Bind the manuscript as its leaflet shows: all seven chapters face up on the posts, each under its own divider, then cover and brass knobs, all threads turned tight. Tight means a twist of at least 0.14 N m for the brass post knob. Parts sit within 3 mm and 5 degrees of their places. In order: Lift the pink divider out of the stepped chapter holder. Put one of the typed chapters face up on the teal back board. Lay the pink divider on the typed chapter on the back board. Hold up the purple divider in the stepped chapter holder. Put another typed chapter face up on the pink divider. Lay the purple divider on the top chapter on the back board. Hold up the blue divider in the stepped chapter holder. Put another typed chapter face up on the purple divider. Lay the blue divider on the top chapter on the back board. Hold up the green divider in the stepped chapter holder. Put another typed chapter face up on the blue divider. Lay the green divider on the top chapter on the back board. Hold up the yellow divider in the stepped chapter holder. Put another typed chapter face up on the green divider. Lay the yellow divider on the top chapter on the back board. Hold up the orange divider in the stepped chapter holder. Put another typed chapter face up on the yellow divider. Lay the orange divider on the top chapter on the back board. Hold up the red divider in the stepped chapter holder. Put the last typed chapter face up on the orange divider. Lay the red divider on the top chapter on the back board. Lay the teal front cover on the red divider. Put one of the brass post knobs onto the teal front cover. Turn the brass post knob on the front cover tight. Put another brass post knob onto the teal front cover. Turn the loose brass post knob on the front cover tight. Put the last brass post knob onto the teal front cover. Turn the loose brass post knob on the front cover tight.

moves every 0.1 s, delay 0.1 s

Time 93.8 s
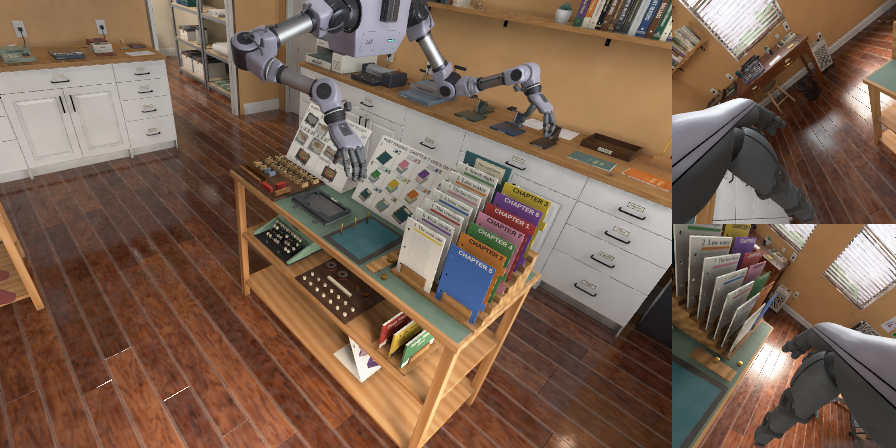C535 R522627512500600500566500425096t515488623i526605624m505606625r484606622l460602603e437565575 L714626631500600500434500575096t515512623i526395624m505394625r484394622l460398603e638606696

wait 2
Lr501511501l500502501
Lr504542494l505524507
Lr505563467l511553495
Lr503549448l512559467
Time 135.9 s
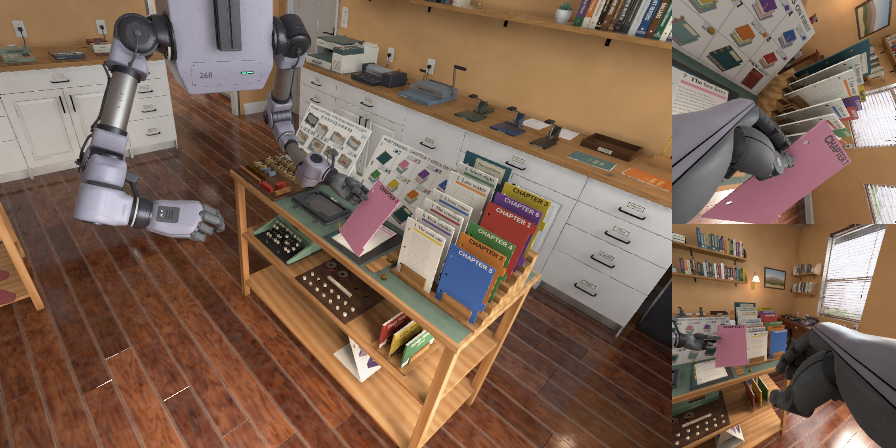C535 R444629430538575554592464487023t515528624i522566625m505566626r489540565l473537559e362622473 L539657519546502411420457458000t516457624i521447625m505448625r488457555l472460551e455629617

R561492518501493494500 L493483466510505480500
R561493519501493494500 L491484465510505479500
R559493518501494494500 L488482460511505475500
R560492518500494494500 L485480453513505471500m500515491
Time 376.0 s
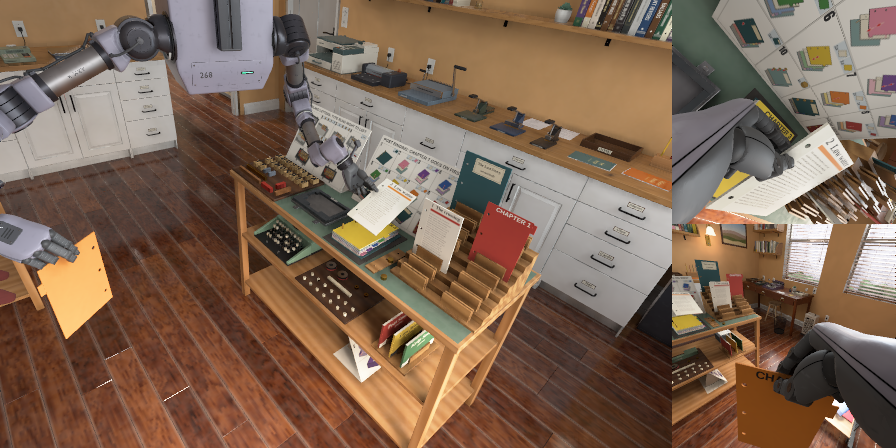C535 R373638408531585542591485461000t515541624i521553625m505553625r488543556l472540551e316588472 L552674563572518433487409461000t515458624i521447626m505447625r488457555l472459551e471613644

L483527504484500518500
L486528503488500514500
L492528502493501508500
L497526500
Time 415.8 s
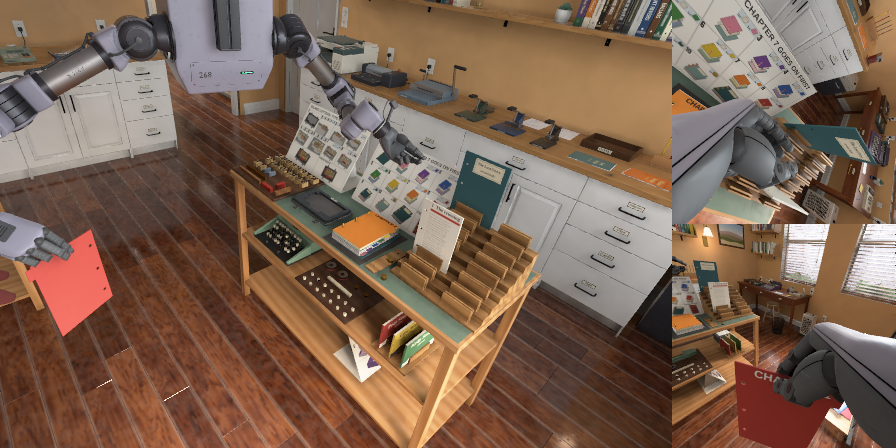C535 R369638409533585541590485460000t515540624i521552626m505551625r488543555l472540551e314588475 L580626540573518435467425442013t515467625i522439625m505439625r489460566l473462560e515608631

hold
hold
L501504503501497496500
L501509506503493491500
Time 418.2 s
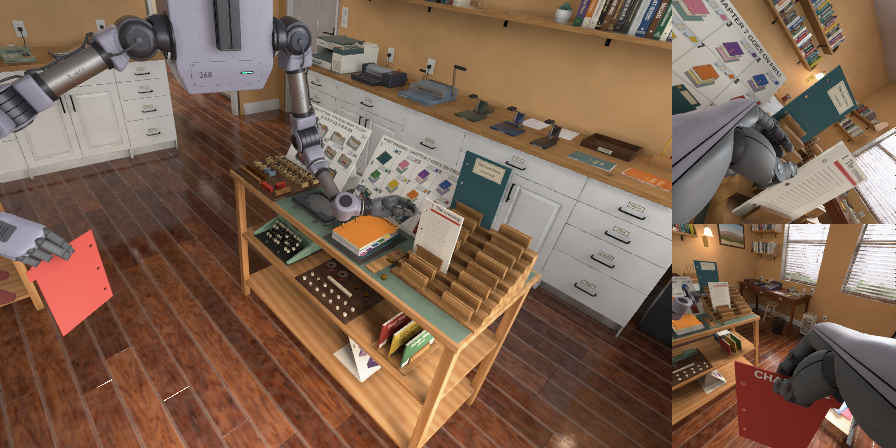C535 R369638409533585541590485460000t515540624i521552626m505551625r488543555l472540551e314588475 L578666518579500438438500421013t515467625i522439625m505439625r489460566l473462560e485638587

L509499490
L513499486
L515499485500500501500
L514499486
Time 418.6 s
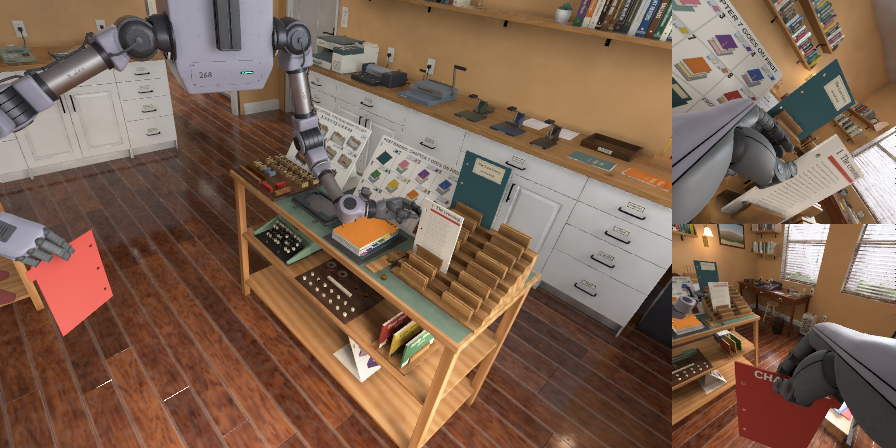C535 R369638409533585541590485460000t515540624i521552626m505551625r488543555l472540551e314588475 L581665515579500438438500421013t515467625i522439625m505439625r489460566l473462560e488637583

L512499488t500497500i500502500m500501501
L506500493t500494500i500505500m500504501
Lm500505500
Lt500494500i500505500m500506500
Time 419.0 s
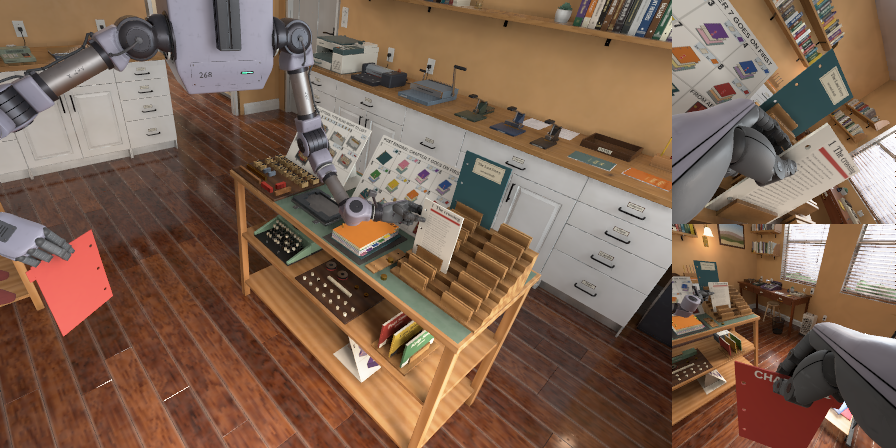C535 R369638409533585541590485460000t515540624i521552626m505551625r488543555l472540551e314588475 L586665510579500438438500421007t515464625i521442625m505442626r489460566l473462560e492637578

Lt500495500i500505500m500506500
Li500505500m500505500
Lt501486494i499506497m500506496r500500499l500500499
Lt503472486i499512493m500511492r500500497l500500497
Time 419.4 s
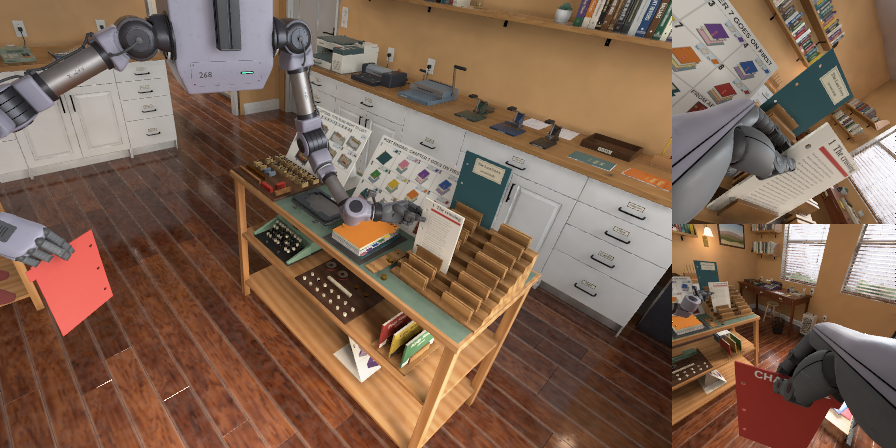C535 R369638409533585541590485460000t515540624i521552626m505551625r488543555l472540551e314588475 L586665510579500438438500421000t515461625i521446626m505446626r489460566l473462560e491637578

Lt506462478i499517490m500516489
Rt504526488i499485494m500490495 L500500500t506465481r500500497l500500497
Lt506467482i498519492r500500497l500500498
Lm500517490r500500497l500500498
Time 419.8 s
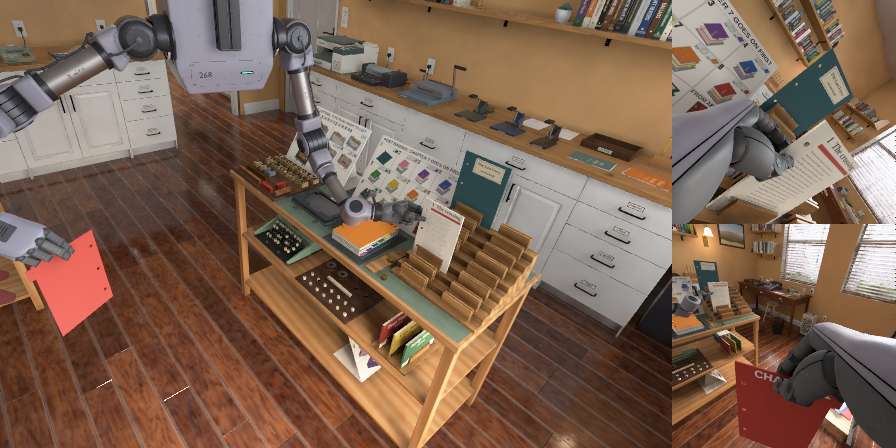C535 R369638409533585541590485460000t515540624i521552626m505551625r488543555l472540551e314588475 L586665510579500438438500421000t515458624i521446625m505446625r489460563l473462556e491637578

L499499501i498519491r500500497l500500498
L496494504
L492489509r500499497l500499498
L483489519
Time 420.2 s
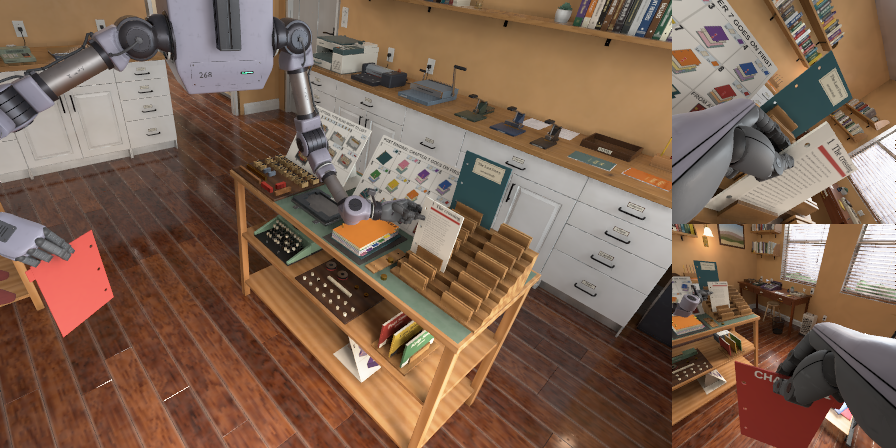C535 R369638409533585541590485460000t515540624i521552626m505551625r488543555l472540551e314588475 L585664511579501438438500421000t515458624i521446625m505446625r489460559l473462554e491637579

L474491528
L464495539r500499499l500499498
L458498545
L457500547499500500500
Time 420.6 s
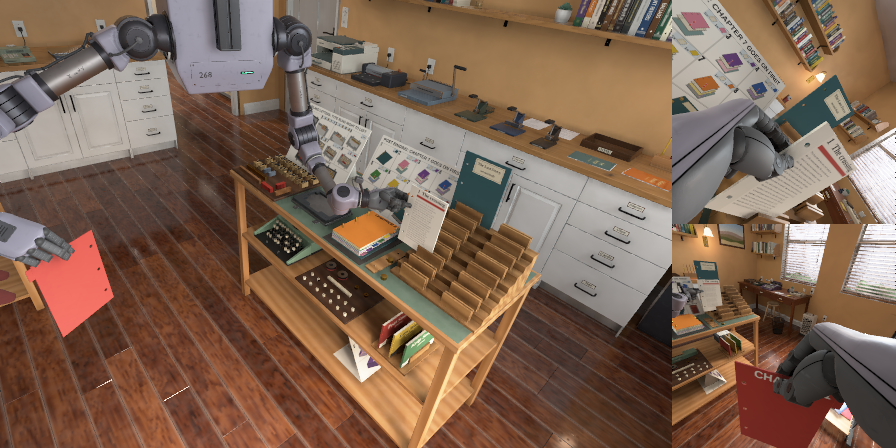C535 R369638409533585541590485460000t515540624i521552626m505551625r488543555l472540551e314588475 L573661524579501438438500421000t515458624i521446625m505446625r488458557l472461552e482638593

L459501545497500501500r500499499l500499499
L469504535493499506500
L478508526488499512500
L485511519483499517500
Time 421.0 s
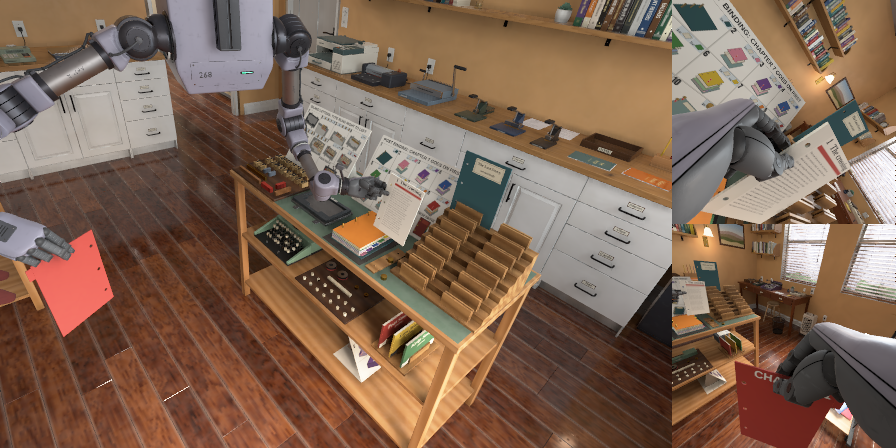C535 R369638409533585541590485460000t515540624i521552626m505551625r488543555l472540551e314588475 L558662541579503439439490421000t515458624i521446625m505447624r488457556l472460550e469633612

L489513517481499519500
L490514516480499521500
L489515516480499522500
L489515516480499522500
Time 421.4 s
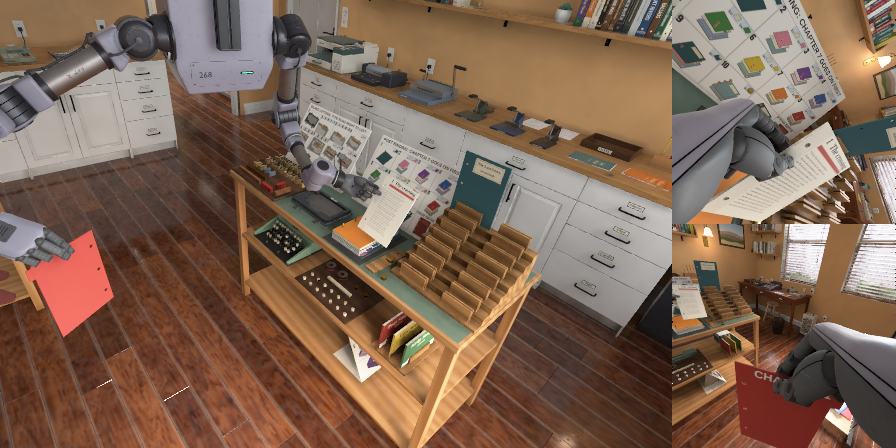C535 R369638409533585541590485460000t515540624i521552626m505551625r488543555l472540551e314588475 L553668548578509438449453428000t515458624i521446625m505447624r488457556l472460550e462629620

L490514517481499521500
L490514517481499521500
L489515517480500522500
L490514516480500521500
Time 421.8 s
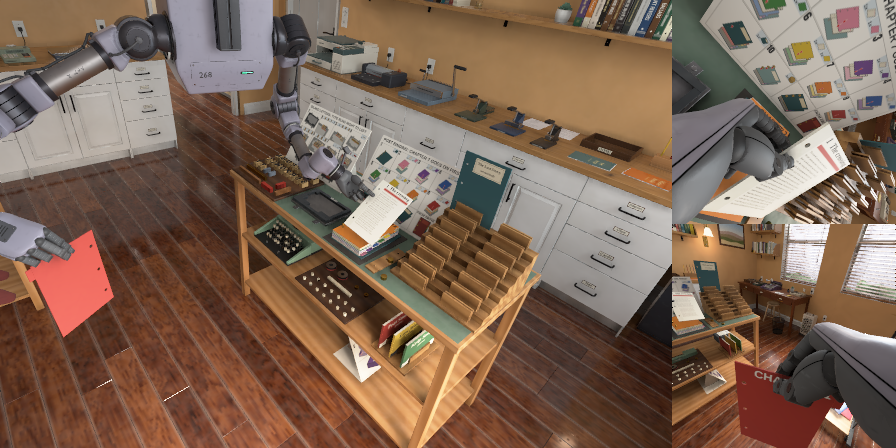C535 R369638409533585541590485460000t515540624i521552626m505551625r488543555l472540551e314588475 L549673555575515436467425443000t515458624i521446625m505447624r488457556l472460550e460623630

L490514517480499521500
L490515517481499521500
L490515517482500521500
L492518515484500518500
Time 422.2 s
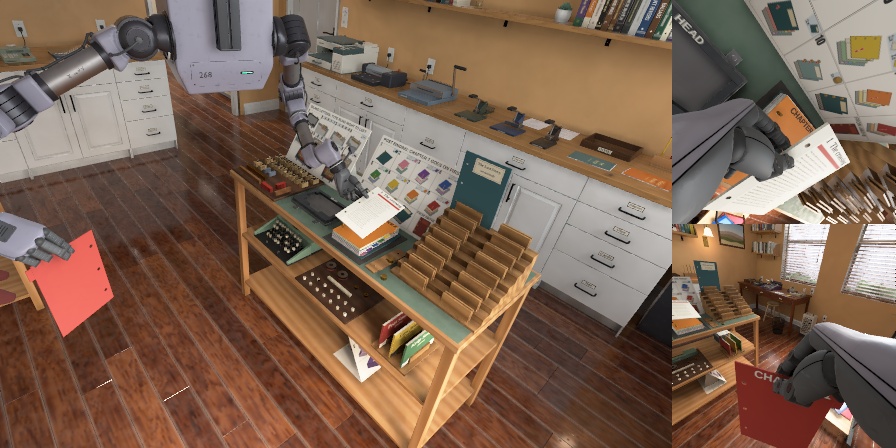C535 R369638409533585541590485460000t515540624i521552626m505551625r488543555l472540551e314588475 L544681562570519431498404471000t515458624i521446625m505447625r488457556l472460550e466613642

L494521511488500514500
L496525506493500508500
L498524502
L499519500
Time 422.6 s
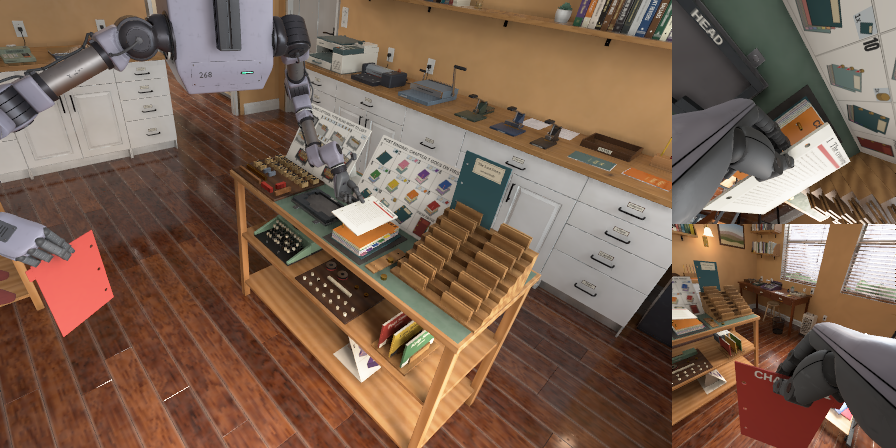C535 R369638409533585541590485460000t515540624i521552626m505551625r488543555l472540551e314588475 L542690566567521429514402485000t515458624i521446625m505446625r488457556l472460550e472609647

L500511500
hold
L500501501
L500500501500500501500
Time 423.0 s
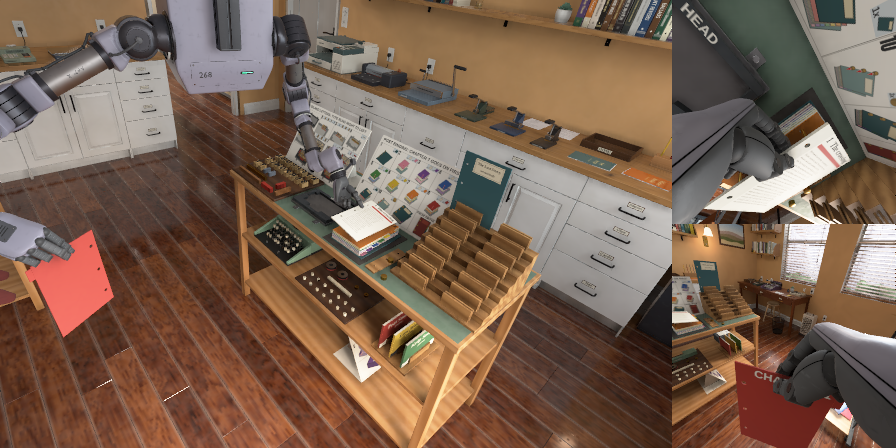C535 R369638409533585541590485460000t515540624i521552626m505551625r488543555l472540551e314588475 L542694566567521429514402485000t515458624i521446625m505446625r488457556l472460550e470612644

L500500500
hold
hold
L500504501502499500500
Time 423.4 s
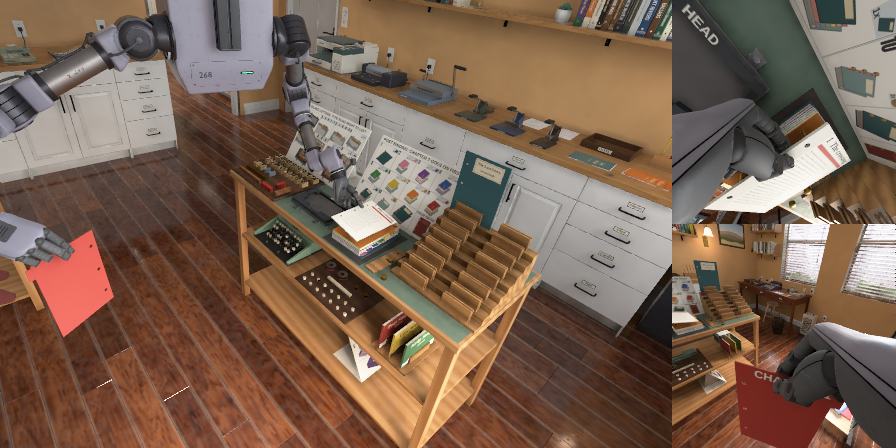C535 R369638409533585541590485460000t515540624i521552626m505551625r488543555l472540551e314588475 L541694566567521429515402485000t515458624i521446625m505446625r488457556l472460550e470612644

L499508502504498501500t507466481m500516491
L498508502505499503500
L498505502505499504500
L498504502505500505500
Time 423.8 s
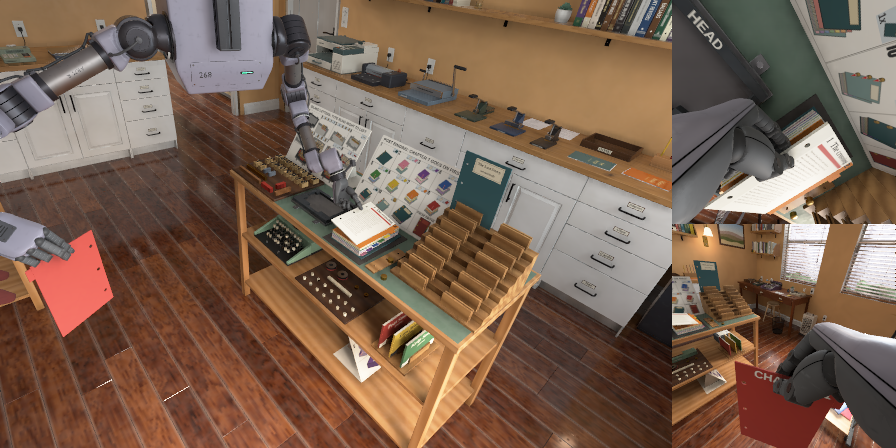C535 R369638409533585541590485460000t515540624i521552626m505551625r488543555l472540551e314588475 L541697567567527431518404480000t515458624i521446625m505446625r488457556l472460550e469614642

L497504502505500505500t505474487i499514493m500512493
Lt502491497i500505498m500504498
Lt500501500i500499500m500499500
hold
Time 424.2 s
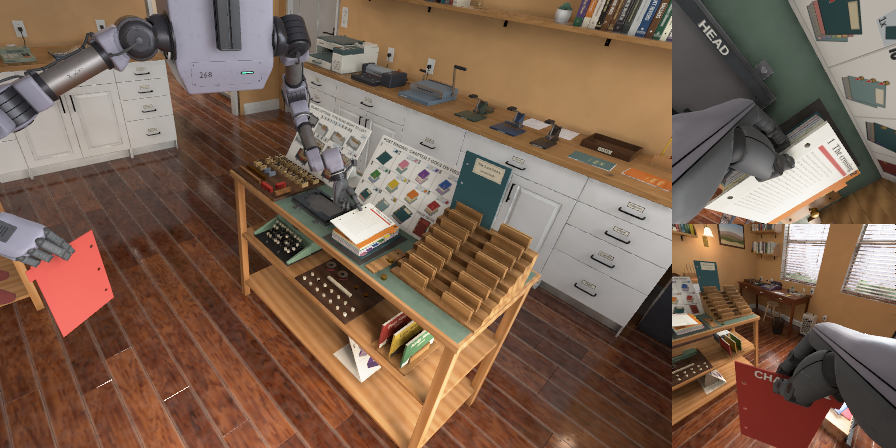C535 R369638409533585541590485460000t515540624i521552626m505551625r488543555l472540551e314588475 L540698568566534432522406474000t515459624i521446625m505446625r488457556l472460550e469614642

Li500499500m500499500
Lt500499500i500499500m500499500
Rt504527487i499485493m500491495 Lt500501499i500497500m500497500
Lt500502499i500497500m500497500
Lt500502499
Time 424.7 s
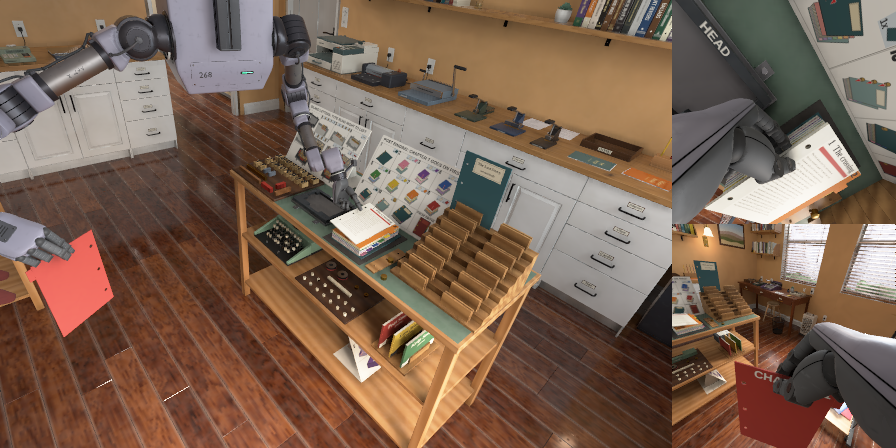C535 R369638409533585541590485460000t515540624i521552626m505551625r488543555l472540551e314588475 L540698568566534433522406474004t514462624i521443625m505443625r488457556l472460550e469614642

hold
Lt500501500r500500501l500500501
Lt500501501i500499500m500499500r500501505l500501504
L499500501t501502501r500503506l501503505
L496500504r500502507l501502506
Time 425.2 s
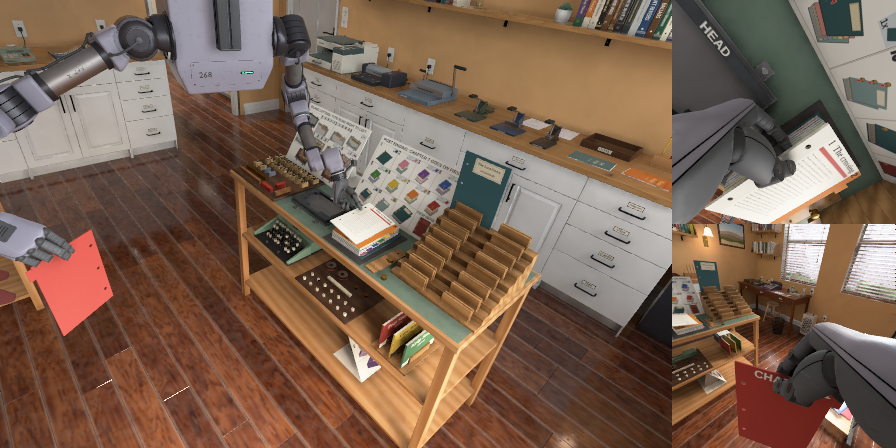C535 R369638409533585541590485460000t515540624i521552626m505551625r488543555l472540551e314588475 L540698568566534433522406474008t514465624i521441625m505441625r488458559l472461553e469614642

L492500509r500501505
L488499512l500500503
L488496512t500502500i500498500m500498500r500500502l500500502
L490487509499498501500t500505500i501495500m500495500
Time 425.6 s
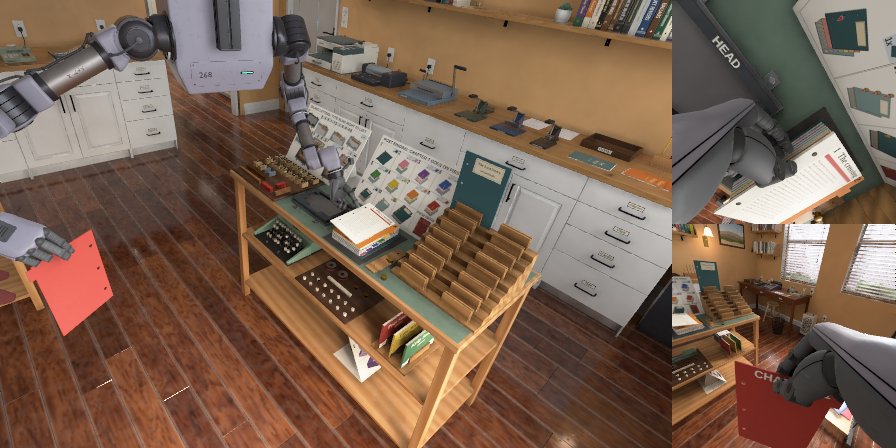C535 R369638409533585541590485460000t515540624i521552626m505551625r488543555l472540551e314588475 L537698572566534433522406474010t515466625i522441625m505441625r489460565l473462558e467612644

L494479505498494502500t500508500i501491500m500491500
L495481500496485504500t500510500i501490500m500490500
L494488496492474507500t500511500i501489500m500489500
L492492493488462510500t500511500i501489501m500489501
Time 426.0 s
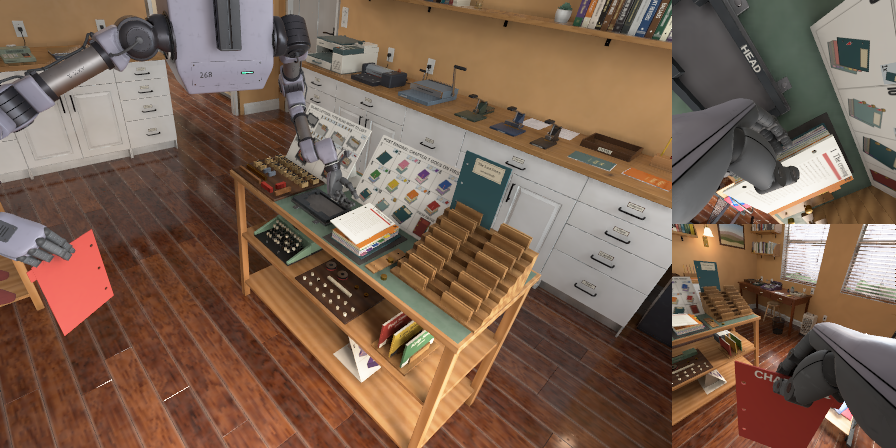C535 R369638409533585541590485460000t515540624i521552626m505551625r488543555l472540551e314588475 L534691574574535442530406482030t515475625i522431625m505431625r489460566l473462559e465607648

L492493493486454512500t500511500i501489500m500489500
L493493493485453511500t500511500i501489500m500489500
L494493493484452510500t500512500i501490500m500489500
L495493493483452508500t500512500i501490500m500489500
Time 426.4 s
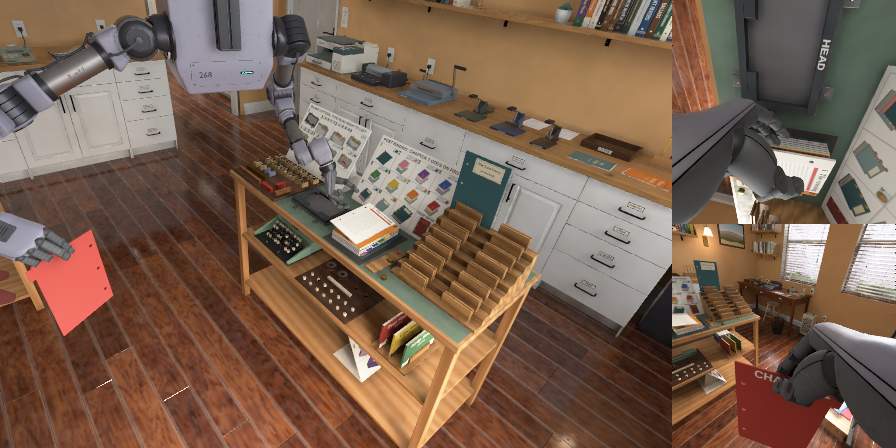C535 R369638409533585541590485460000t515540624i521552626m505551625r488543555l472540551e314588475 L532689573590540482543412520054t515487625i524418625m505418625r489460566l473462559e455614640

L497494493483452507500i501492500
L499495494482450506500
L501497495481450504500
L502498496481449502500t500501500m500499500
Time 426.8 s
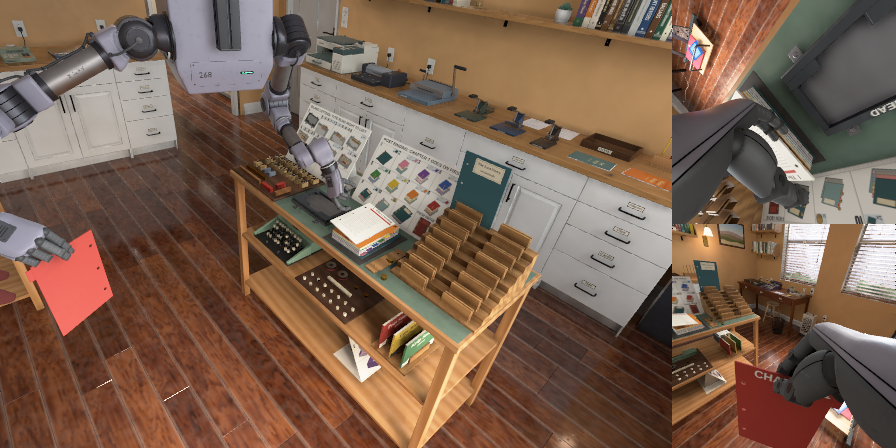C535 R369638409533585541590485460000t515540624i521552626m505551625r488543555l472540551e314588475 L530686572575554538516429569077t515499625i525407625m505407625r489460566l473462559e451621629

L503498497481449501500
L504499497480449499500
L504499498479449497500
L503500499479450496500
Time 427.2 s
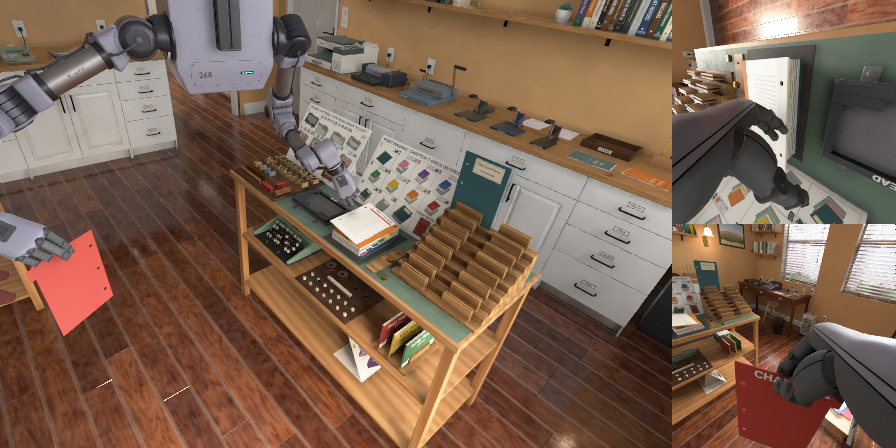C535 R369638409533585541590485460000t515540624i521552626m505551625r488543555l472540551e314588475 L530686572536570562460451577078t515500625i525407625m505407625r489460566l473462559e456626623

L503501500479450494500
L503501500480450493500
L501502500480451492500
L499503500480450490500
